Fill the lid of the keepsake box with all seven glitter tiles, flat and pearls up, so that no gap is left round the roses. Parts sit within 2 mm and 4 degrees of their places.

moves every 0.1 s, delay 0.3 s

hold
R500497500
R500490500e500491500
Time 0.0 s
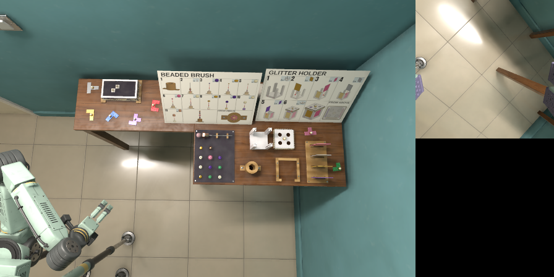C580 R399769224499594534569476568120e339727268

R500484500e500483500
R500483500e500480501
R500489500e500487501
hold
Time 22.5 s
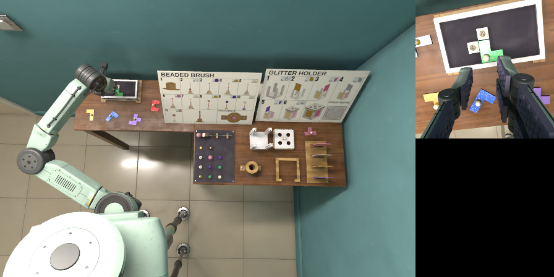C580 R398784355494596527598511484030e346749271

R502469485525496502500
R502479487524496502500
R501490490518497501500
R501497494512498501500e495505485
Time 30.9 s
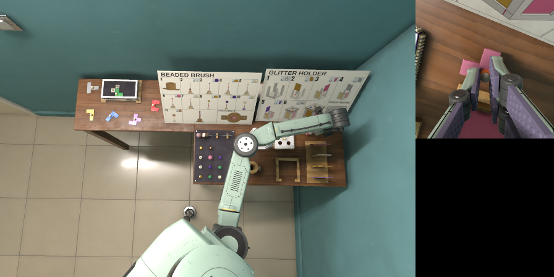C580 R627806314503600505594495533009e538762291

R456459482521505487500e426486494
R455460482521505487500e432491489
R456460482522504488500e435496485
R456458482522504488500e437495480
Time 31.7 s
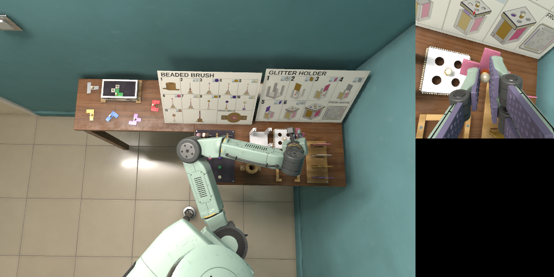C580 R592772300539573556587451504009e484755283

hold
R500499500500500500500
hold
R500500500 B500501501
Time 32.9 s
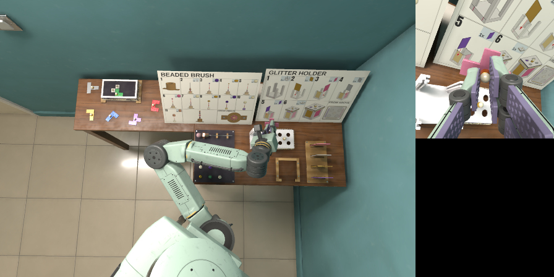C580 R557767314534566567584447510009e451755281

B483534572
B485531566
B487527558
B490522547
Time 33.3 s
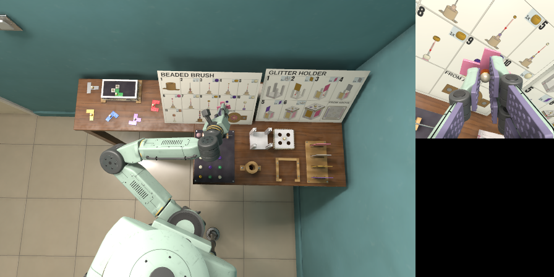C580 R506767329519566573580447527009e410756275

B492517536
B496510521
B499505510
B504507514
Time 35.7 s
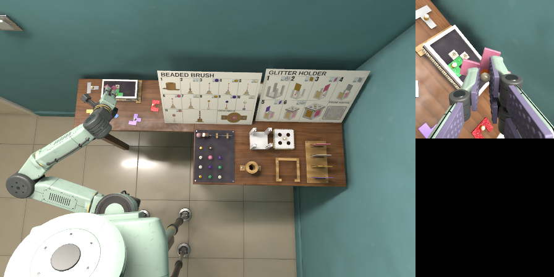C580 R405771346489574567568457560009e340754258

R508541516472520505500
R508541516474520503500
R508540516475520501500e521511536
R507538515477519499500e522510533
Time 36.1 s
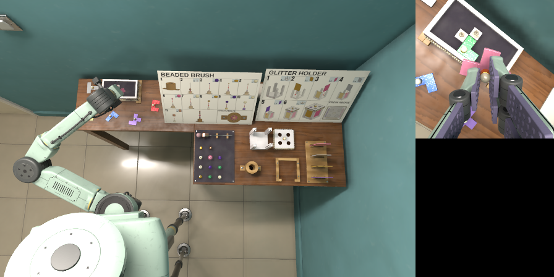C580 R408787353494593535585486551010e347754273

R505529511483514499500
R503518506490509499500
R501508502
R500503501499502500500
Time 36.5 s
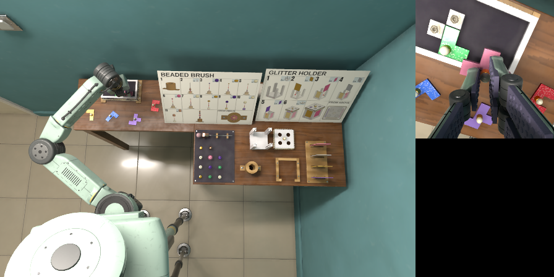C580 R411803359499600503596500529009e356758287

hold
hold
hold
hold
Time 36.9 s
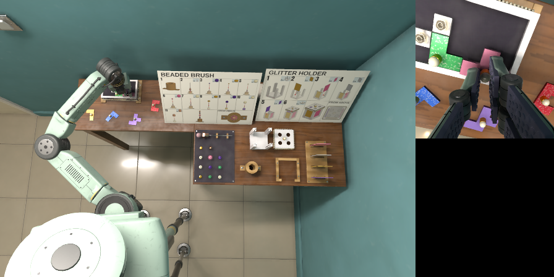C580 R411805360500600500597500525009e357760289

R501499500
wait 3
R500501499500499500500
R500502499500497500500
R500503500
R499503500
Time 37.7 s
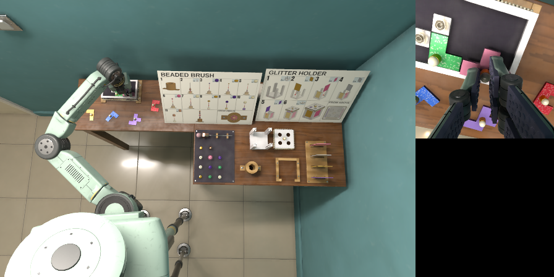C580 R411805360500600500597500525009e357760289

R500504500
R500504500
R500500500
hold
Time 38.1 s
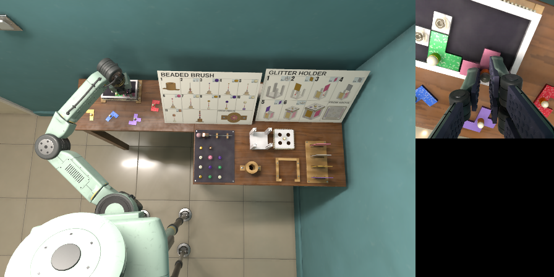C580 R411806359500600500596500527009e357760289

hold
hold
hold
hold
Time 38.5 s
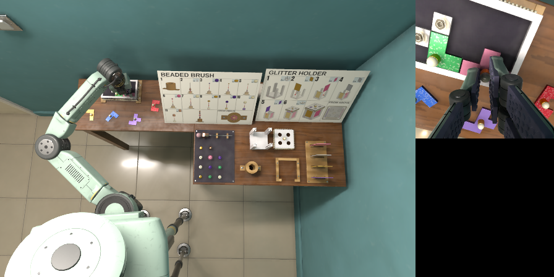C580 R411806359500600500596500527009e357761289

hold
R501499500
R501497500
R500497500
R499499500501499499500
R499501500
R500503500500500500500
R501504500
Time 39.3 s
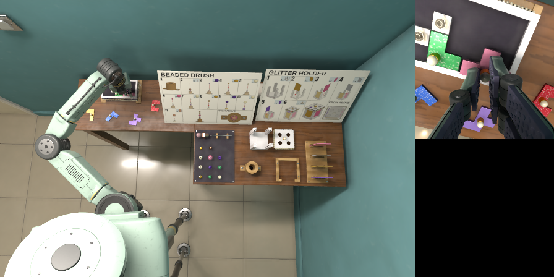C580 R411805359500600500596500527009e357760289

R500504500
R500503500
hold
hold
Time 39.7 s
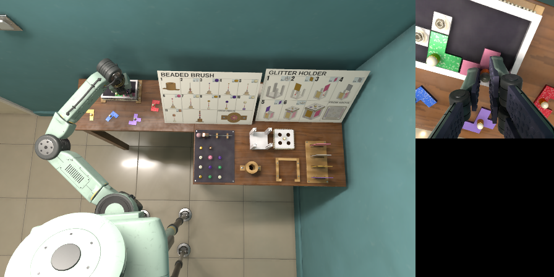C580 R411806359500600500596500528009e357761289

hold
hold
R500501500
hold
hold
R500502500500500500510
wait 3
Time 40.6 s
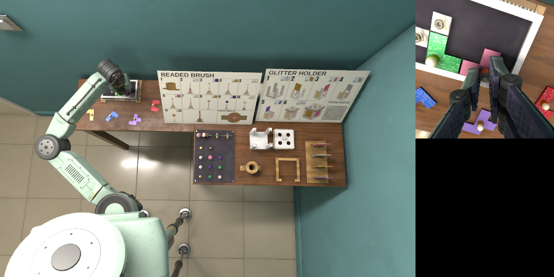C580 R411807359500600500596500528009e357761289

R500497500
R500491500
R499484499500498500500
R494477494500492500500e497480493
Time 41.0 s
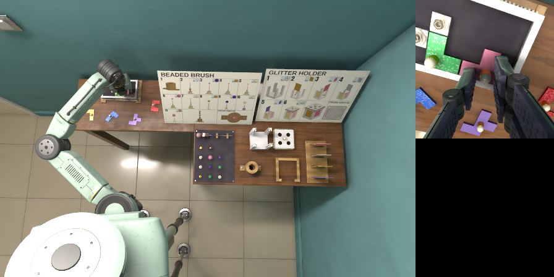C580 R411807359500600500596500528020e357761289

R487475488500484500503e492469484
R478481478500471500500e484474473
R471493470500461500510e478486465
R467507466500455499500e474497458
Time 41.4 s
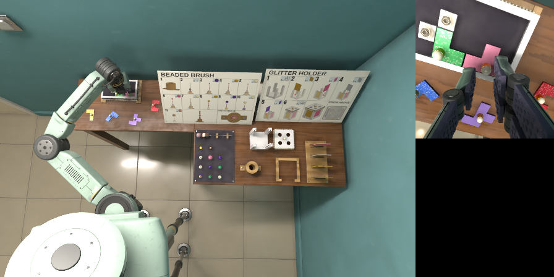C580 R409800358500600500594500535020e355754285

R467517466500455499500e476503458
R469528468499458500500e479509461
R474533473499464500500e484510467
R484527483499477500500
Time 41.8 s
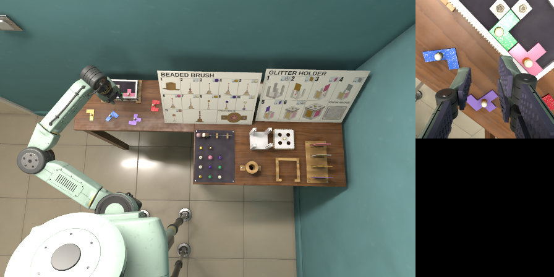C580 R397799345500600501559499581030e345751269

R492518491499488500500
R498508497500496500500
R499502500500499500500
hold
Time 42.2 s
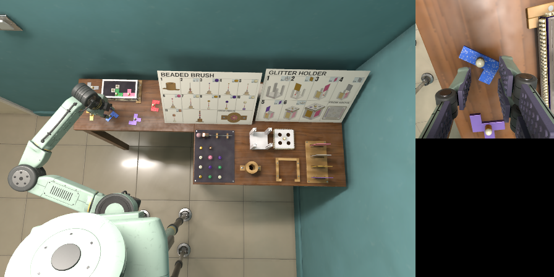C580 R388810336500600501519499598030e340755259

hold
R501504500
R501508499
R500511499
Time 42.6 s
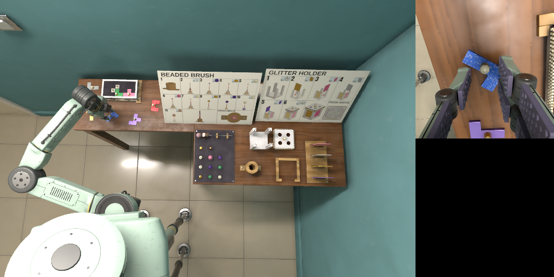C580 R387812335500600500517500599030e340755258

R500512500
R500510500
R500506500500500500470
hold
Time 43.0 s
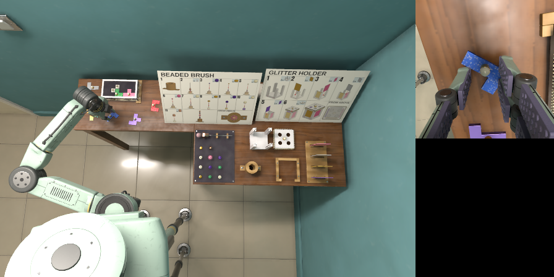C580 R388815335500600500517500598030e340757258

hold
hold
hold
hold
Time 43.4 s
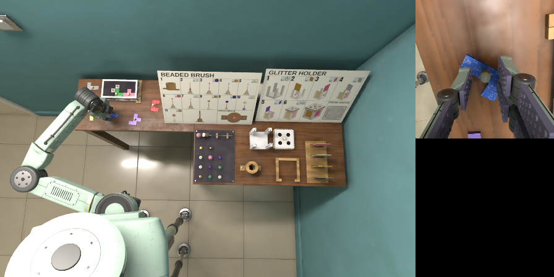C580 R388817335500600500517500598021e339758259

hold
hold
R500499500
R500494500
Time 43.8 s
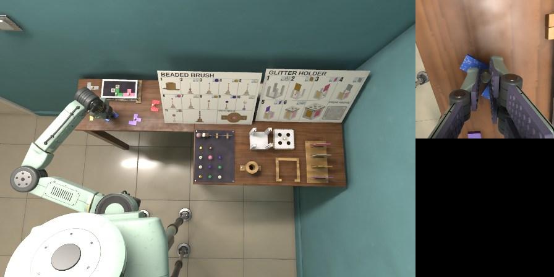C580 R388817335500600500517500598009e339758258

R500488501
R499479504500498500500e503487503
R499472510500494500500e505483507
R497469523500487500500e510482518
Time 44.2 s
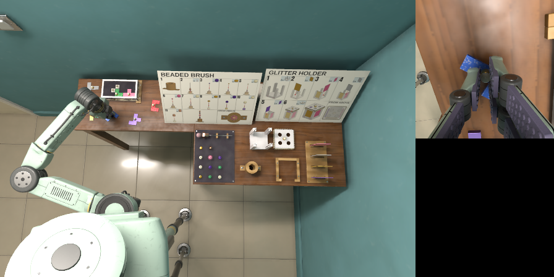C580 R388816335500600500517500598009e340757259

R495472535500480500500e514484526
R494482544500475500500e518487533
R493491549500473500500e520492535
R493502548500473500500e520499535
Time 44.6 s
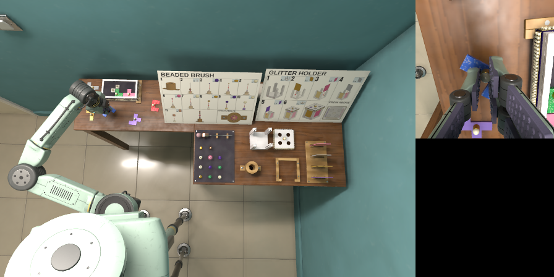C580 R387804342500600500504500600009e343750265

R494510542501476501500e518504530
R495513532501482501500e514505522
R496511520501489501500
R498507509501494501500
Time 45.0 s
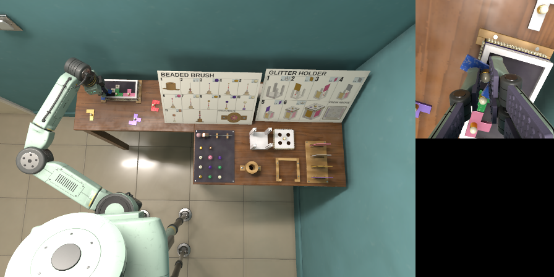C580 R384801362501600499466501594009e352749280

R500503503
R500501500501500500500
hold
hold
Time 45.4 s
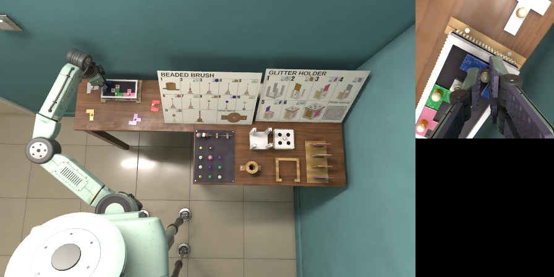C580 R383805369500600500453500588009e355750284

R500501500500499500500
R499502500
R499503500500499500500
R500504500
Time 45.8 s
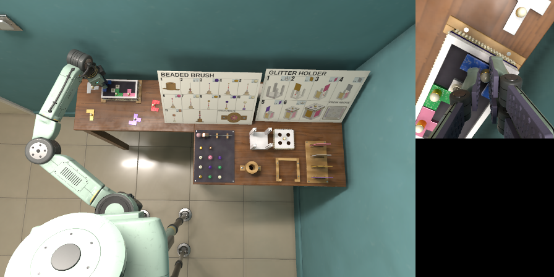C580 R383805369500600500453500588009e354751283

R500504500
R500504500
hold
hold
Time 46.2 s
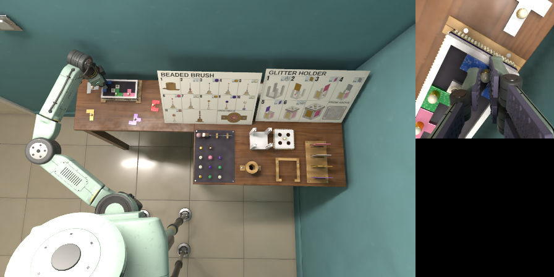C580 R383807369500600500452500587009e354751283

hold
R500501500500500500510
hold
hold
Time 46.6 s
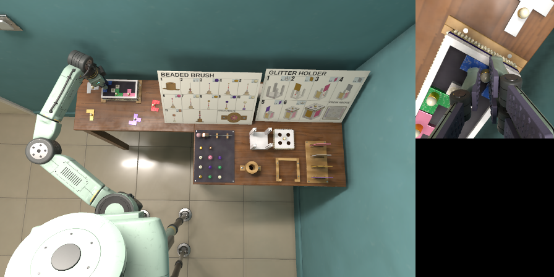C580 R383807369500600500452500588009e354752283

hold
R500496500
R500490500
R500482499
